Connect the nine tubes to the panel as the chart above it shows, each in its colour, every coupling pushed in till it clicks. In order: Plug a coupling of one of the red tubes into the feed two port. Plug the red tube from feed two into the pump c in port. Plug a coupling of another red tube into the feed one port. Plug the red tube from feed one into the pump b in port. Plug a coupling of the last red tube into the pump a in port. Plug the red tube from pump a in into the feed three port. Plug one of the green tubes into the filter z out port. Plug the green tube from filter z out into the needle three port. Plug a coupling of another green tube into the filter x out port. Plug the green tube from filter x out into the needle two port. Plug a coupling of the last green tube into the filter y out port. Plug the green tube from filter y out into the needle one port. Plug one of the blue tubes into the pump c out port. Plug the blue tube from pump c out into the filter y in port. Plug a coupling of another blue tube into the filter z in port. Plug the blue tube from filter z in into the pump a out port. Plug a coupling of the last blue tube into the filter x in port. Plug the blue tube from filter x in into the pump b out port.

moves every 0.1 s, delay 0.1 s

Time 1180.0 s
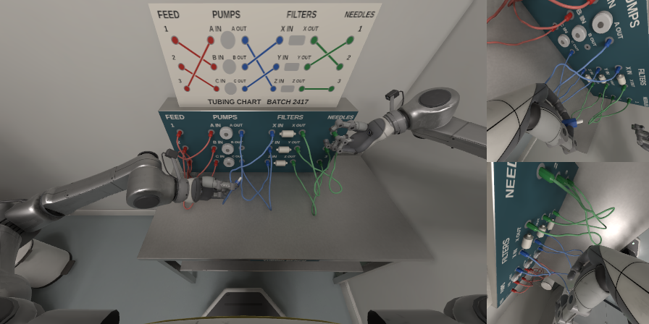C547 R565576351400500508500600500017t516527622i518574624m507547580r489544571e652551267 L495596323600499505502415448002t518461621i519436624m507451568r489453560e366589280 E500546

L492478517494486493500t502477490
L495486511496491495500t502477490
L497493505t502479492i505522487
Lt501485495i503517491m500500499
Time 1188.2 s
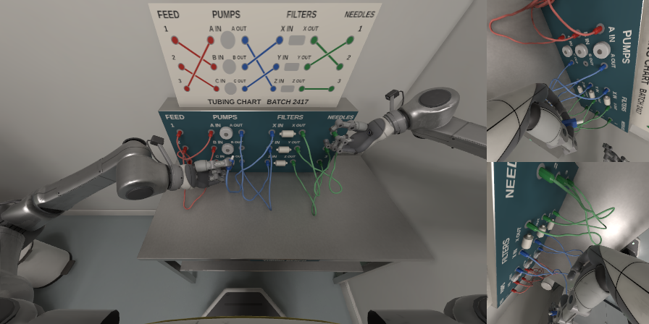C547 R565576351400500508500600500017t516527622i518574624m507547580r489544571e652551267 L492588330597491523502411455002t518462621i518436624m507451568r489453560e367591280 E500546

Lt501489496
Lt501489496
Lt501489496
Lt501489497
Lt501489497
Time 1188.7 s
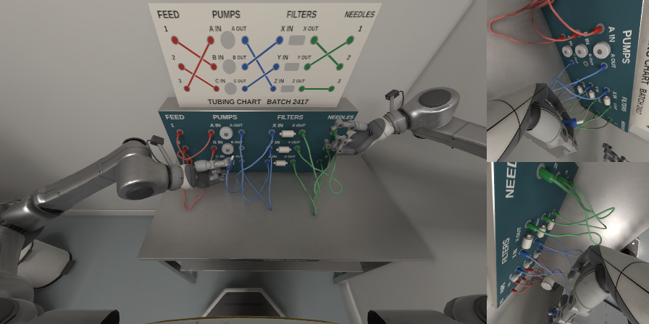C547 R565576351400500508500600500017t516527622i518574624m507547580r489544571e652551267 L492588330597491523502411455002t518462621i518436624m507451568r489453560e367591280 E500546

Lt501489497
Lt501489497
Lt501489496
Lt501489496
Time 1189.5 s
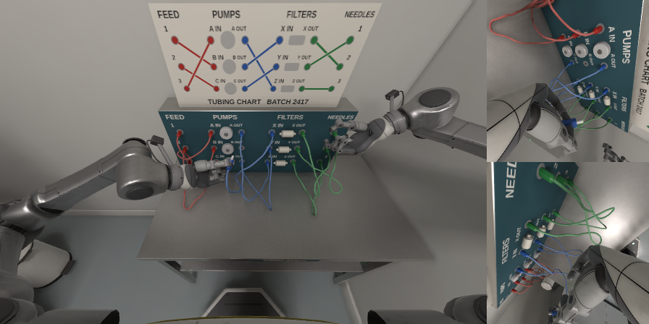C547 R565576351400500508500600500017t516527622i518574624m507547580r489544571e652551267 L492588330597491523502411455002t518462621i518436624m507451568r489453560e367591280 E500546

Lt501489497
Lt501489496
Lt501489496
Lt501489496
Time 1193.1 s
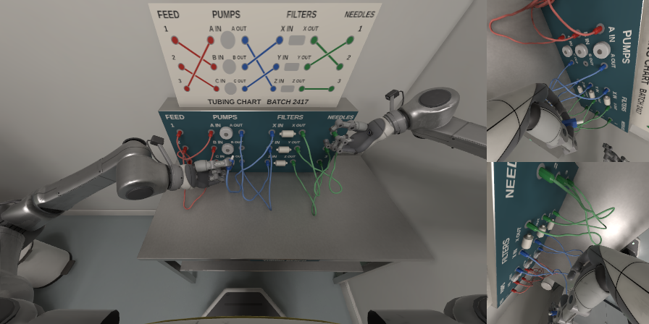C547 R565576351400500508500600500017t516527622i518574624m507547580r489544571e652551267 L492588330597491523502411455002t518462621i518436624m507451568r489453560e367591280 E500546

Lt500489497
Lt500489497
Lt500489497
Lt500489496
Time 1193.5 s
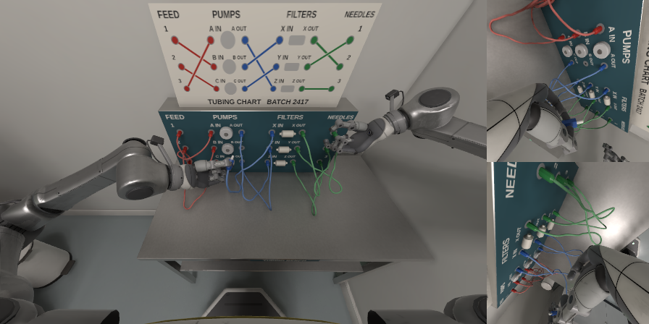C547 R565576351400500508500600500017t516527622i518574624m507547580r489544571e652551267 L492588330597491523502411455002t518462621i518436624m507451568r489453560e367591280 E500546

Lt500489496
Lt500489496
L498500504498497500500t500489497
L497502511496494501500t500489497
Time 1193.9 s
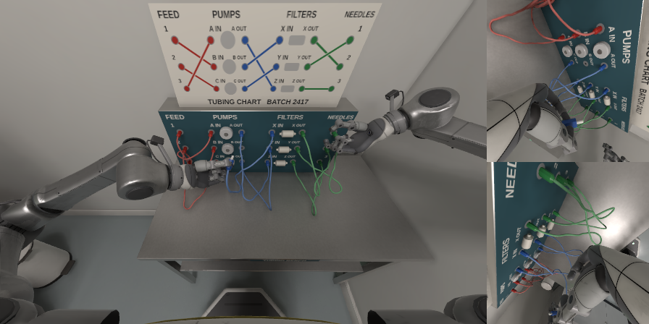C547 R565576351400500508500600500017t516527622i518574624m507547580r489544571e652551267 L492588330597491523503410456002t518462621i518436624m507451568r489453560e367591280 E500546

L494505523493488502500t500489497
L492507535490482502500t500489496
L491512542488479503500t501487496i503514493
L492516543487479503500t501485494i503517491
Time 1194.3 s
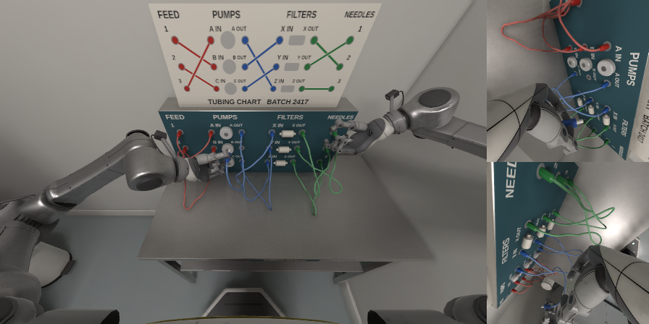C547 R565576351400500508500600500017t516527622i518574624m507547580r489544571e652551267 L489591342591497542512406468002t518462621i518436624m507451568r489453560e370593285 E500546

L495524539489483502500t501482493i504519489
L498532533492488501500t502480492i505521488
L500538529493492501500t502478491i505524486
L501541527494494501500t502476490i505525485
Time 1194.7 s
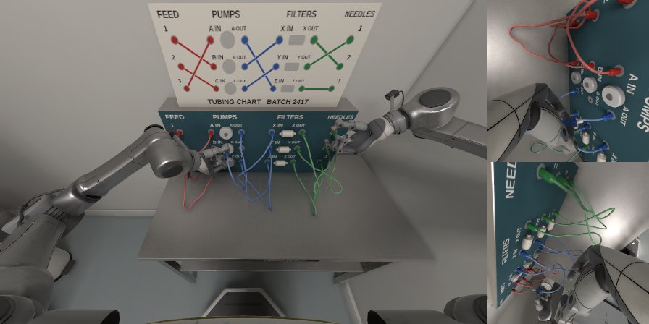C547 R565576351400500508500600500017t516527622i518574624m507547580r489544571e652551266 L487602359580506560519403485001t518461621i518436624m507451568r489453560e379598291 E500546

L502542526494495501500t502477490
L503541526495496501500t502477490
L508534525495497501500t502477490
L513526523496498501500t502477490
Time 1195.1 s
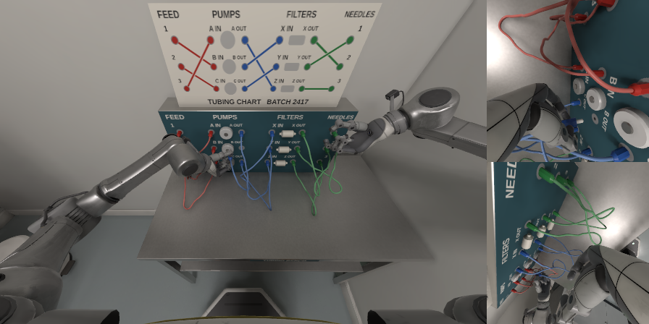C547 R565576351400500508500600500017t516527622i518574624m507547580r489544571e652551266 L488620371576512564520402494001t518461621i519436624m507451568r489453560e385605292 E500546

L518515521496500500500t502477490
L522508519497501500500t502477490
L520503514498501500500t502477490
L514501509499501501500t502477490
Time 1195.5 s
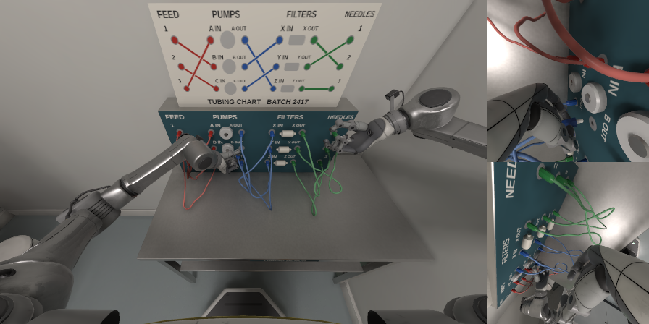C547 R565576350400500508500600500017t516527622i518574624m507547580r489544571e652551266 L497626380576515563520402499001t518461621i519436624m507451568r489453560e395607299 E500546

L507499504499501500500t502477490
Lt501483493i503520489m500500499
L499499499500500500500t501488496i502514493r500500499
Lt500490497i501512494
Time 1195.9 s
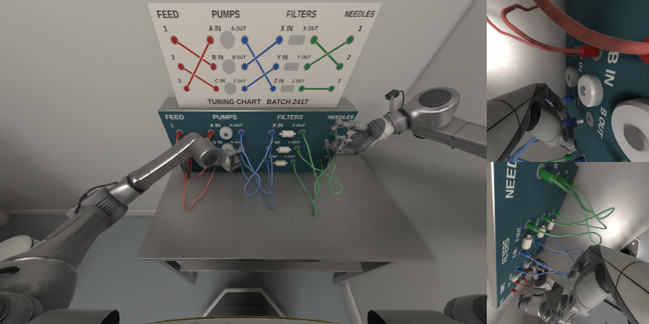C547 R565576350400500508500600500017t516527622i518574624m507547580r489544571e652551266 L499626382577516562521402500001t518461621i520436624m507451567r489453559e399606302 E500546

Lt501490497r499500500
Lt501490497r500500501
hold
hold
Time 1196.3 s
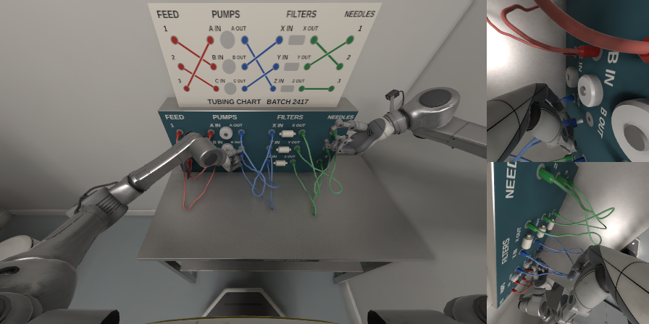C547 R565576350400500508500600500017t516527622i518574624m507547580r489544571e652551266 L499626382577516562521402500002t518462621i518436624m507451567r489453560e399606302 E500546

hold
hold
hold
hold
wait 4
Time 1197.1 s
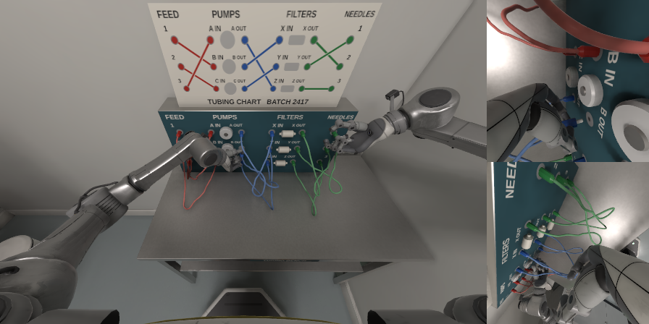C547 R565576350400500508500600500017t516527622i518574624m507547580r489544571e652551266 L499626382577516562521402500002t518462621i518436624m507451567r489453560e399606302 E500546

hold
hold
Lt501489496m500500501
hold
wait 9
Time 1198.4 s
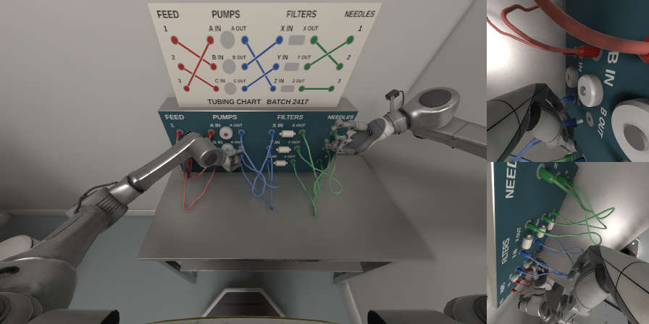C547 R565576350400500508500600500017t516527622i518574624m507547580r489544571e652551266 L499626382577516562521402500002t518462621i518436624m507451568r489453560e399606302 E500546

hold
hold
hold
hold
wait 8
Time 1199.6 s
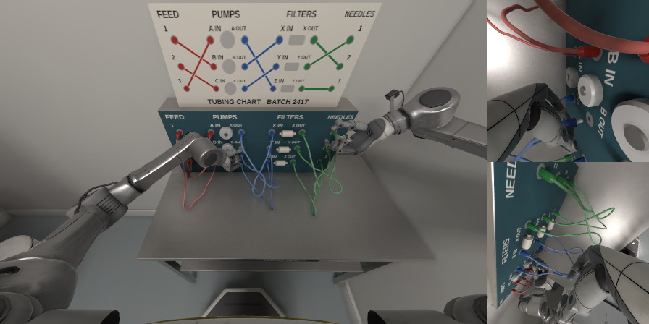C547 R565576350400500508500600500017t516527622i518574624m507547580r489544571e652551266 L499626382577516562521402500002t518462621i518436624m507451568r489453560e399606302 E500546

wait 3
Lt501489496
Lt501489496
Lt501489496
Lt501489496
Lt501489496
Lt501489496
Lt501489496
Lt501489496
Lt501489496
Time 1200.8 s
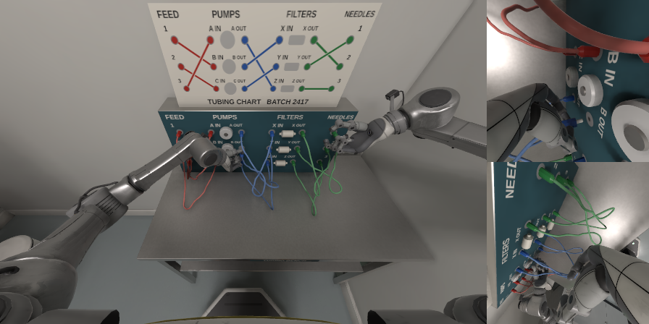C547 R565576350400500508500600500017t516527622i518574624m507547580r489544571e652551266 L499626382577516562521402500002t518462621i518436624m507451568r489453560e399606302 E500546

Lt501489496
Lt501489496
Lt501489497
Lt501489497
Lt501489496
Lt501489496
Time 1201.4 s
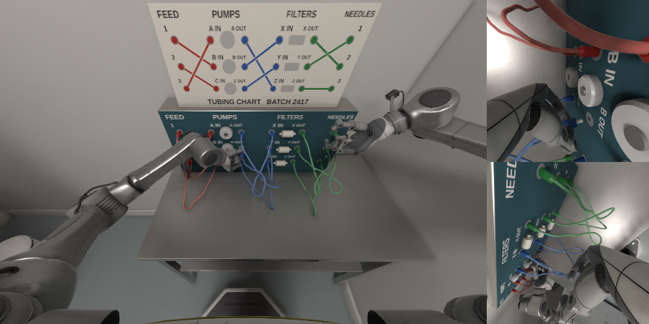C547 R565576350400500508500600500017t516527622i518574624m507547580r489544571e652551266 L499626382577516562521402500002t518462621i518436624m507451568r489453560e399606302 E500546

Lt501489496
Lt501489496
Lt501489496
L499499501498501500500t501489496
L500499504495502500500t501489496
L500498507494503500500t501489496
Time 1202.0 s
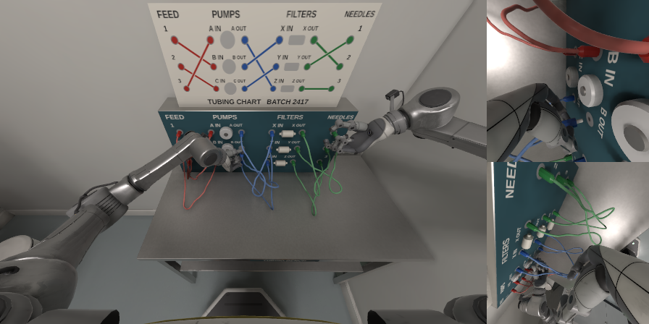C547 R565576350400500508500600500017t516527622i518574624m507547580r489544571e652551266 L500626382577518561521402502002t518462621i518436624m507451568r489453560e400605303 E500546

L501498508494503500500t501488496i503513494
L500498507496502500500t501486495i503516492
L499498505t501483493i503519490
L498499503t501487496i502515493
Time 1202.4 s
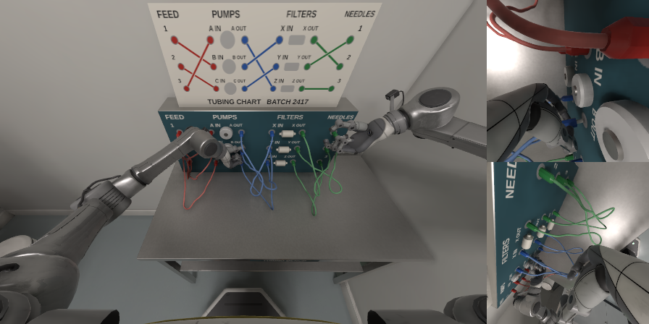C547 R565576350400500508500600500017t516527622i518574624m507547580r489544571e652551266 L500626385579522557521403508002t518462621i519436624m507451568r489453560e401603306 E500546

L498498503t501489496i499514493
Lt501487495i495516491
Lt501490497i500513494
Lt501488496
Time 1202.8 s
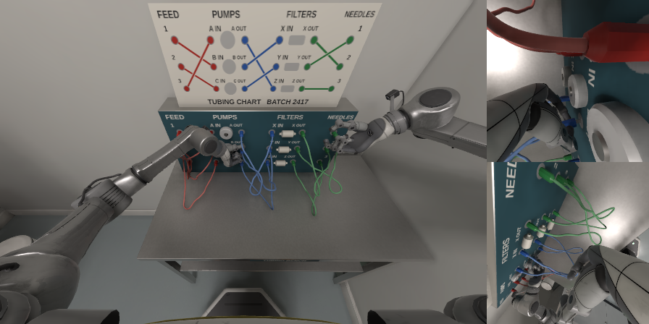C547 R565576350400500508500600500017t516527622i518574624m507547580r489544571e652551266 L500626387579522557521403508002t518462621i518436624m507451568r489453560e402603307 E500546

Lt501489496i502512494
hold
hold
hold
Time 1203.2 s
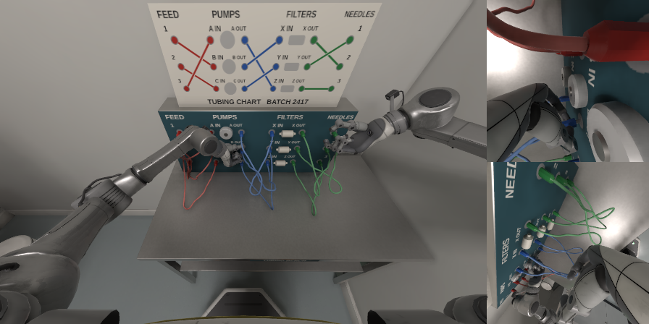C547 R565576350400500508500600500017t516527622i518574624m507547580r489544571e652551266 L500626387579522557521403508002t518462621i518436624m507451568r489453560e402603306 E500546

hold
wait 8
Lt501488497
hold
hold
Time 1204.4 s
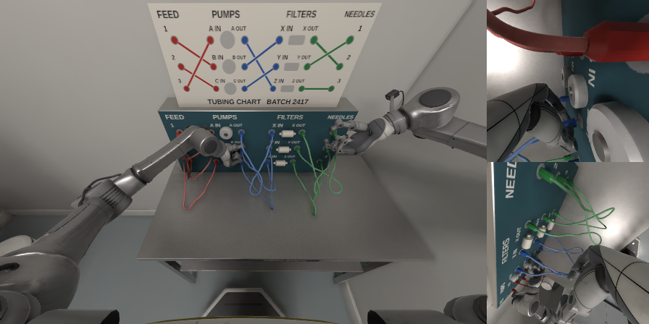C547 R565576350400500508500600500017t516527622i518574624m507547580r489544571e652551266 L500626387579522557521403508002t518462621i518436624m507451568r489453560e402603306 E500546

Lt502488496
Lt502488496
Lt502488496
Lt502488496
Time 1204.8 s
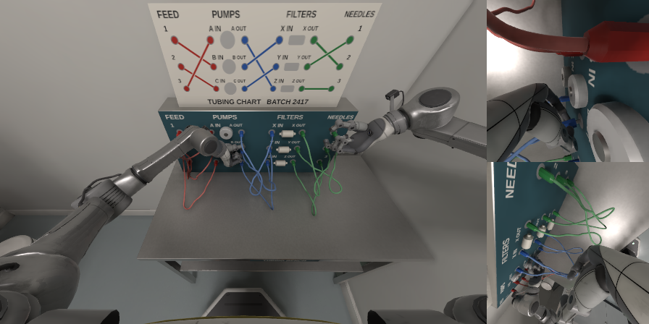C547 R565576350400500508500600500017t516527622i518574624m507547580r489544571e652551266 L500626387579522557521403508002t518462621i519436624m507451568r489453560e402603306 E500546

hold
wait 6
Lt502486495i503514493
Lt502489497i502511495
hold
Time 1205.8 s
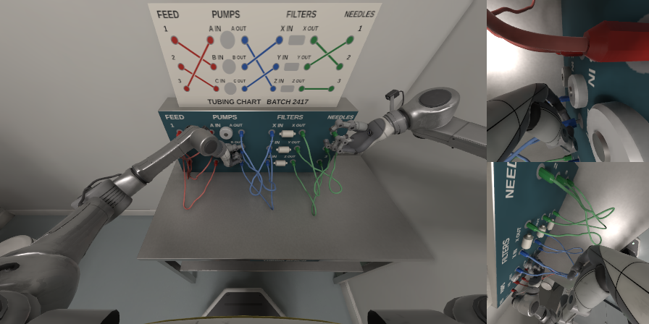C547 R565576350400500508500600500017t516527622i518574624m507547580r489544571e652551266 L500626387579522557521403508002t518462621i519436624m507451568r489453560e402603306 E500546

hold
hold
Lt502487496i503513494
hold
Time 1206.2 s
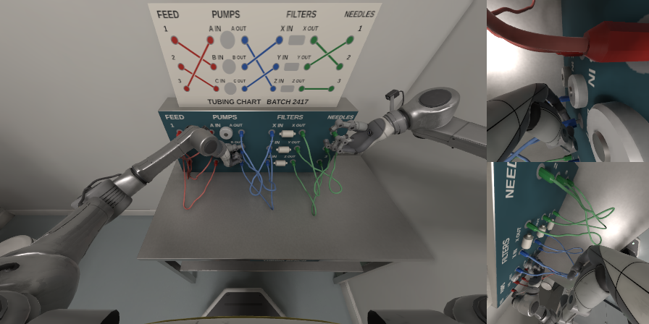C547 R565576350400500508500600500017t516527622i518574624m507547580r489544571e652551266 L500626387579522557521403508002t518462621i519436624m507451568r489453560e402603306 E500546

L498500500
L497500501t502489496i501512494
L496500505t502488496i501513493
L497499508t502485495i501516492
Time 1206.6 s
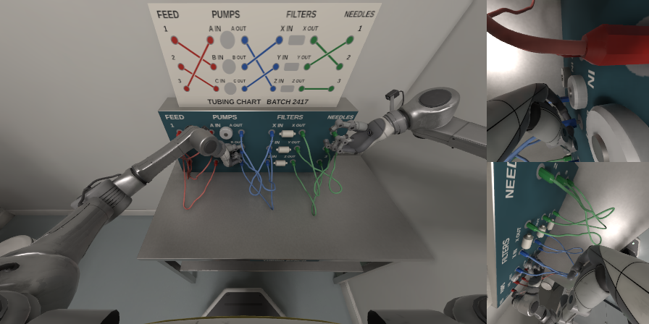C547 R565576350400500508500600500017t516527622i518574624m507547580r489544571e652551266 L499626387579522557521403508002t518462621i520436625m507451568r489453560e401603306 E500546

L499499509t503483493i503518490
L500499509t503480492i504520489
Lt504478490i505522487
Lt503475489i504524486
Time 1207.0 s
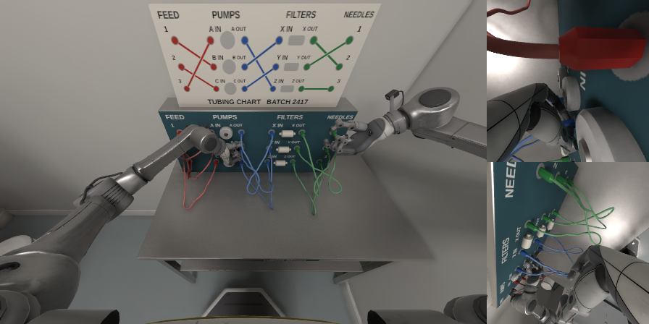C546 R565576351400500508500600500017t516527622i518574624m507547580r489544571e652551267 L499626391579522557521403508002t518462621i520436624m507451568r489453560e403602308 E500546

L498499498t504475489
L498499494t504475489
L498499493t504475489
Lt504475488
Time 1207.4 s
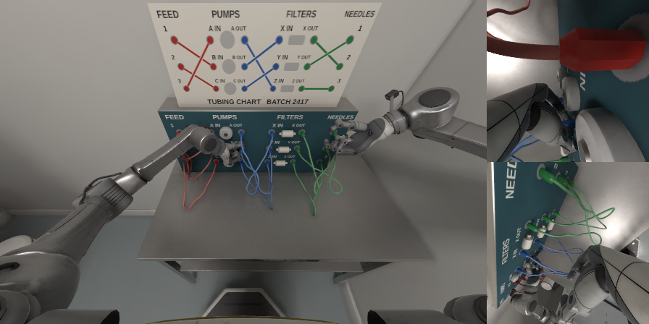C547 R565576350400500508500600499017t516527622i518574624m507547580r489544571e652551266 L499626389579522557521403508002t518462622i519437624m507451568r489453560e402602307 E500546

Lt504475488
hold
Lt503481492i503518490
Lt501493498i501507497
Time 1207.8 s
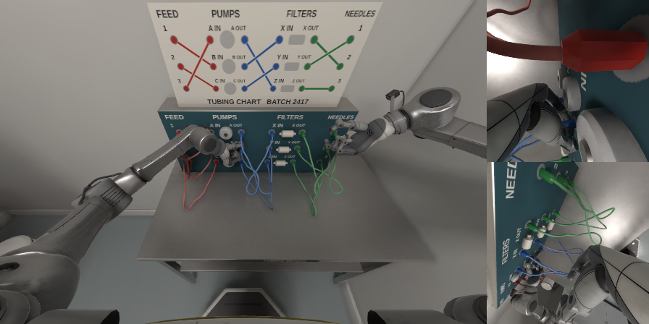C547 R565576350400500508500600500017t516527622i518574624m507547580r489544571e652551265 L499626389579522557521403508002t518462622i519436624m507451568r489453560e402602306 E500546

Lt500501500i499500500
hold
L499499497t500501499i499500499
Li499500499
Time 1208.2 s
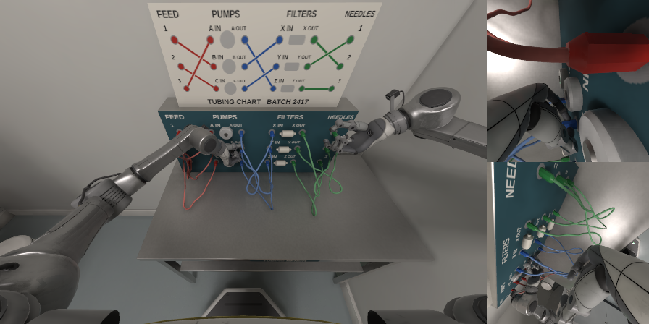C547 R565576350400500508500600500017t516527622i518574624m507547580r489544571e652551266 L499626389579522557521403508005t517464622i519435625m507451568r489453560e402602307 E500546

Lt499502499i499498499
Lt499507500i499493499m500501504r500502503
Lt499510500i499490499m500502507r500501505
Lt499506501i499494500m500502508r500501506
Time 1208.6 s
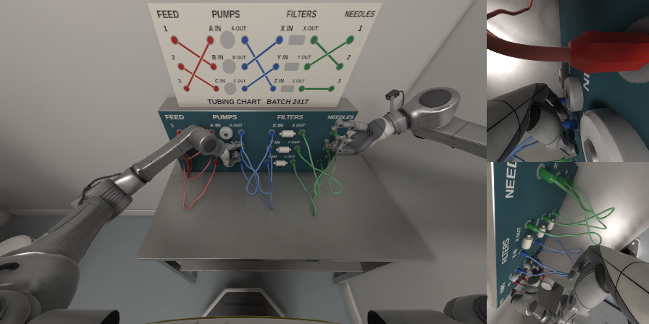C547 R565576350400500508500600500017t516527622i518574624m507547580r489544571e652551266 L499626389579522557521403508012t517469622i518430624m507452570r489454562e402602307 E500546

Lm500500506r500501506
Lm500500505r500501505
L499499498t500499500r500502504
L497499496m500500502r500501503
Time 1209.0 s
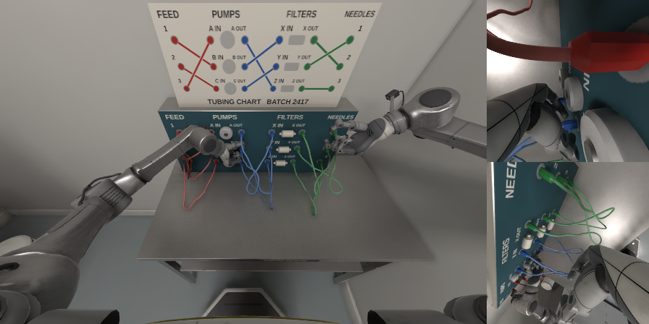C547 R565576350400500508500600500017t516527622i518574624m507547580r489544571e652551266 L499626389579522557521403508017t516473622i517426624m507453579r489455569e402602307 E500546

L494498493
L488496485
L483494477
L479488468501501499500
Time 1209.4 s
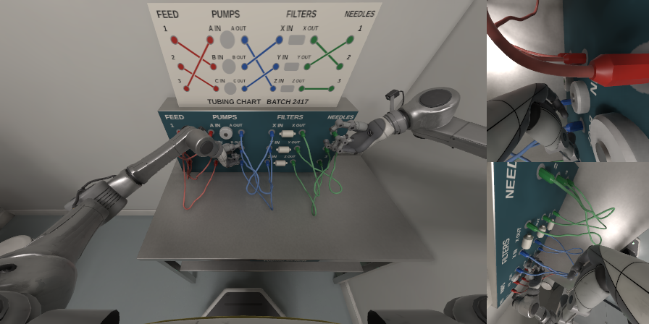C547 R565576350400500508500600500017t516527622i518574624m507547580r489544571e652551266 L495626384579522557521403508017t516472622i517426624m507453580r489456571e399602305 E500546

L477479462502501499500
L477468460505502500500
L479458459509503499500
L481450460511505499500
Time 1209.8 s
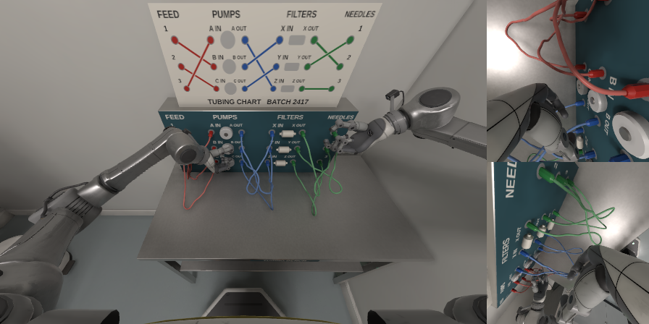C547 R565576350400500508500600500017t516527622i518574624m507547580r489544571e652551266 L487615369580519557521402503017t516472622i517426624m507453580r489456571e386600297 E500546

L480447461510506499500
L476445462508508500500
L472446463505511501500
L470449466502514502500
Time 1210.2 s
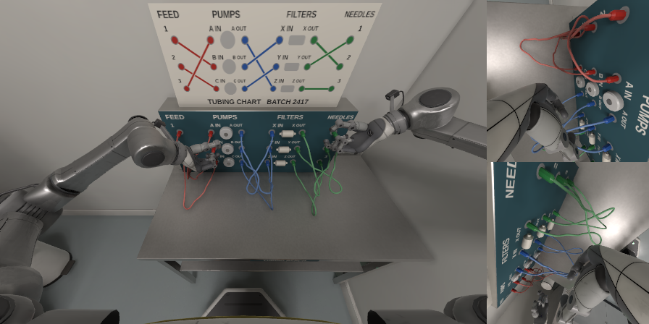C547 R565576351400500508500600500017t516527622i518574624m507547580r489544571e652551266 L478593353585512552521403488017t516472622i517426624m507453580r489456571e372590289 E500546

L471452470500515502500
L477463477500513502500
L485475485500509501500
L493487492
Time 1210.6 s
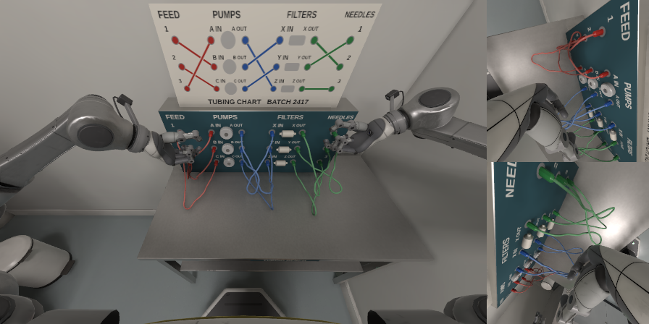C547 R565576351400500508500600500017t516527622i518574624m507547580r489544571e652551267 L468577341592515536522404484017t516472622i517426624m507453580r489456571e360575280 E500546

hold
hold
hold
L503505503500498500500
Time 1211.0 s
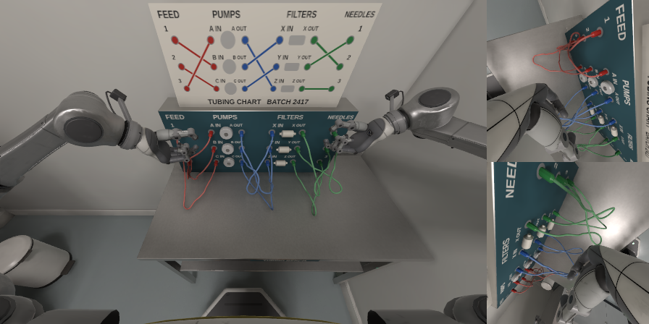C547 R565576351400500508500600500017t516527622i518574624m507547580r489544571e652551266 L467575340593515534521404484017t516472622i517426624m507453580r489456571e358573278 E500546

L509514508501496499500
L517526517501492498500
L524536523501488497500
L527543527500486497500
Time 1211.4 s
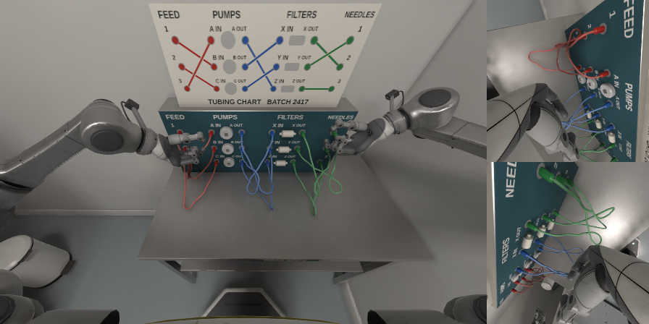C547 R565576351400500508500600500017t516527622i518574624m507547580r489544571e652551267 L474585347589512543520403485017t516472622i517426624m507453580r489456571e364581284 E500546

L527545529499487498500
L523544529496490499500
L518542529493493500500
L515542530491495501500
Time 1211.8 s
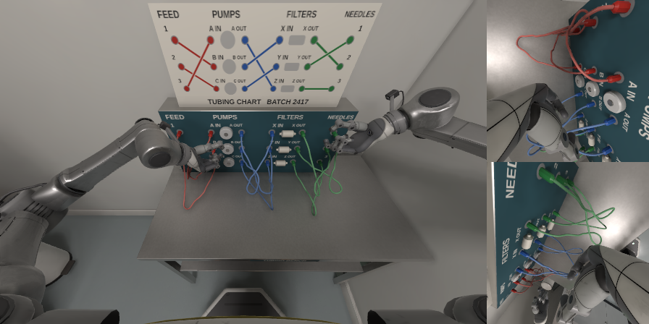C547 R565576351400500508500600500017t516527622i518574624m507547580r489544571e652551266 L482601359583512554519402492017t516472622i517426624m507453580r489456571e373591290 E500546

L514541530491496501500
L515538530492496501500
L515534530493497501500
L515525529495498501500
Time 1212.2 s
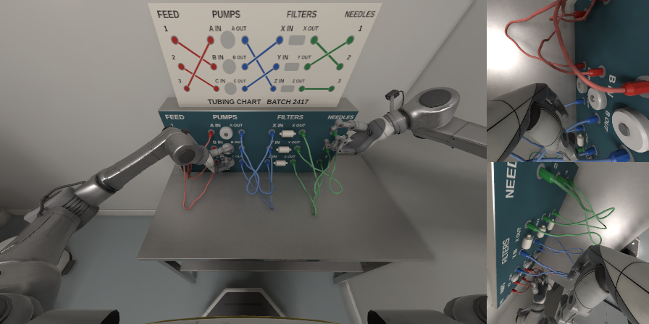C547 R565576350400500508500600500017t516527622i518574624m507547580r489544571e652551266 L489618372580519556520402504017t516472622i517426624m507453580r489456571e385599297 E500546

L515517527
L514510525499499500500
L513506522
L511503516
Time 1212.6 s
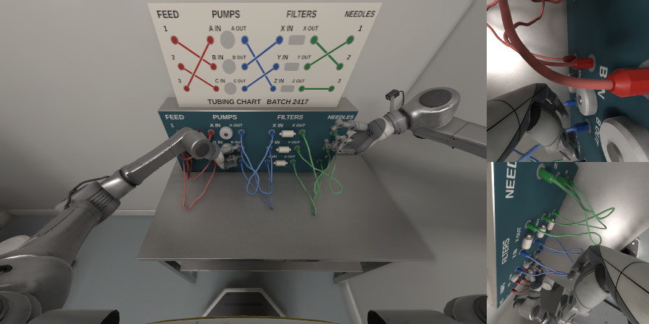C547 R565576350400500508500600500017t516527622i518574624m507547580r489544571e652551266 L496626385580522556521402508017t516472622i517426624m507453580r489456571e397601305 E500546

L509501511
L506499507
L503499504
L501499501
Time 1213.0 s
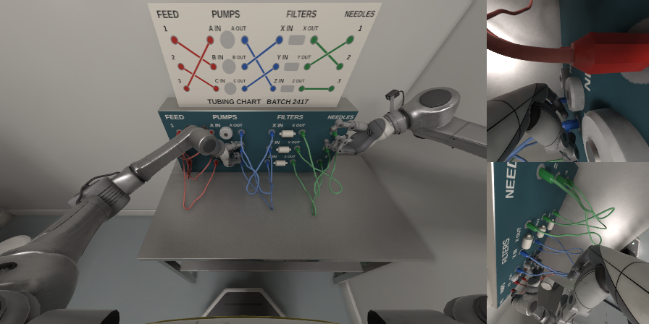C547 R565576350400500508500600500017t516527622i518574624m507547580r489544571e652551266 L499626388580522557521403508017t516472622i517426624m507453580r489456571e401601307 E500546

hold
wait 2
Lt501496500i501504500
Lt501495500i501505500
Lt501495500i501505500
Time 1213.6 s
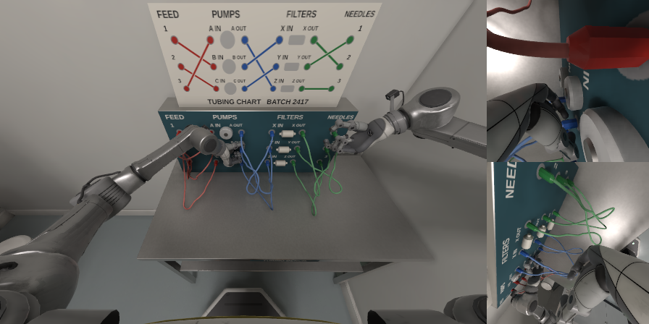C547 R565576350400500508500600500017t516527622i518574624m507547580r489544571e652551266 L499626389579522557521403508012t516469622i518429624m507453580r489456571e401601307 E500546

Lt501495500i500505500
Lt501495500i500505500
Lt501495500i500505500
Lt501495500i501506500
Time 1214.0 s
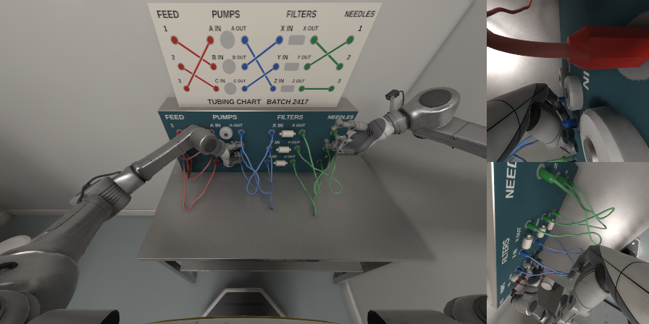C547 R565576350400500508500600500017t516527622i518574624m507547580r489544571e652551266 L499626389579522557521403508004t517464622i518434624m507453580r489456571e401601307 E500546

Lt500495498i501505497
Lt501486494i503514492m500500498r500500497
Lt502477489i504522486m500500496
L499499499t503475489i505523486r500500497
Lt503476489i504523486m500500497r500500497
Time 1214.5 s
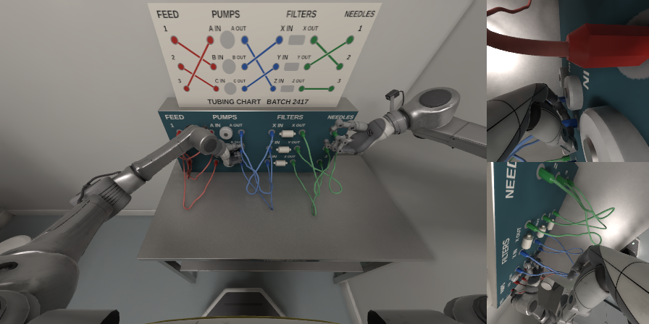C547 R565576350400500508500600500017t516527622i518574624m507547580r489544571e652551266 L499626389579522557521403508001t518462622i520436623m507453578r489456569e401601307 E500546

L499499500t503476489m500500497r500500497
L499499501t503476489m500500497r500500497
L500499503t503476489m500500497r500499497
L500499505t503476489m500500497r500499497
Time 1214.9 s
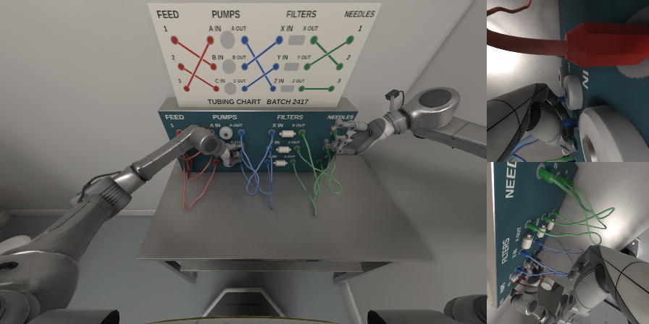C547 R565576350400500508500600500017t516527622i518574624m507547580r489544571e652551266 L500626389579522557521403508001t518461621i519436623m507453573r489456565e402601308 E500546

L500499505t502476490m500500497r500499497
Lt502477490m500500497
L499499502t502477491m500499498r500499498
L498499498t502477491m500499498
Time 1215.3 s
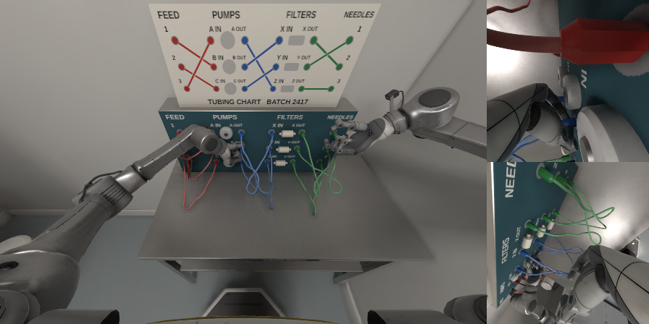C546 R565576351400500508500600500017t516527622i518574624m507547580r489544571e652551267 L500626390579522557521403509000t518461621i519436623m507453569r489455561e402601309 E500546

L497499497t502477490m500499499r500499499
Lt502476490
Lt502476490
Lt502476490
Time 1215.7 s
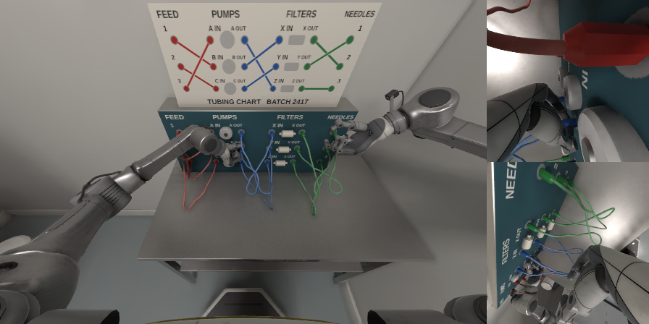C547 R565576350400500508500600499017t516527622i518574624m507547580r489544571e652551266 L499626389579522557521403508001t518461621i519436623m507452568r489454560e401601307 E500546

Lt502476490
Lt501488496i502513494
Lt500500499i500501500
Lt500501500i500499500
L499499498
Lt500500499i500500499
